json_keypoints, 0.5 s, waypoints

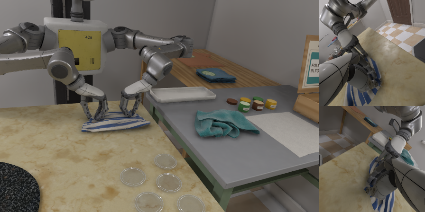R 603 -61 777, 0 0 -100, 7 100 0, 12, tips 16 35 134, 25 63 135, 6 64 135, -11 60 132. L 613 88 777, 0 0 -100, 7 100 0, 8, tips 16 -37 135, 25 -62 136, 6 -61 136, -11 -60 132. Base. Camera 1417 -285 1245, -76 48 -44, 48 87 13
{"right": {"points": [602.9, -61.1, 896.5, 601.6, -76.8, 776.5, 603.8, -44.4, 776.6], "thumb": [16.0, 34.9, 134.3], "index": [24.9, 63.1, 135.4], "middle": [6.3, 64.2, 134.8], "ring": [-11.0, 60.2, 131.7]}, "left": {"points": [613.0, 87.7, 896.6, 613.7, 102.1, 776.6, 611.7, 74.0, 776.5], "thumb": [16.3, -37.4, 134.6], "index": [24.7, -62.0, 135.8], "middle": [6.5, -61.3, 135.7], "ring": [-11.3, -60.4, 131.7]}, "base": [0.0, 0.0, 0.000]}

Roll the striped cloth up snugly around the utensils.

{"right": {"points": [603.8, -55.3, 893.8, 602.7, -65.1, 773.8, 604.2, -45.2, 773.9], "thumb": [17.4, 43.8, 134.6], "index": [25.0, 53.7, 135.5], "middle": [6.3, 56.6, 135.8], "ring": [-11.0, 52.3, 131.7]}, "left": {"points": [612.4, 82.0, 892.9, 612.7, 92.1, 772.9, 611.2, 72.1, 772.9], "thumb": [17.7, -45.4, 134.8], "index": [24.9, -51.0, 134.1], "middle": [6.5, -50.9, 134.9], "ring": [-11.3, -51.7, 130.8]}}
